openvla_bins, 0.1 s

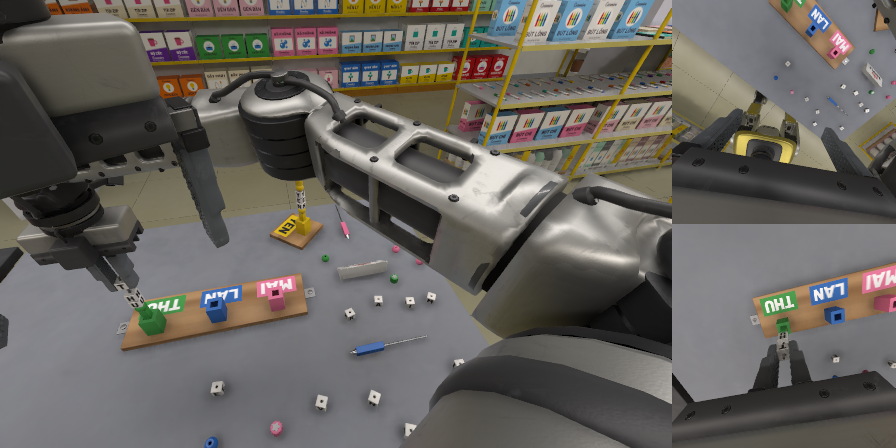R -329 87 439, 0 76 65, 97 -15 17, 15. L -133 26 173, 0 76 65, 77 -41 48, 110. Base. Camera 500, 0 -76 -65

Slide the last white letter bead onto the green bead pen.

128 131 130 128 128 128 0 128 128 128 128 128 128 255 128 128 128
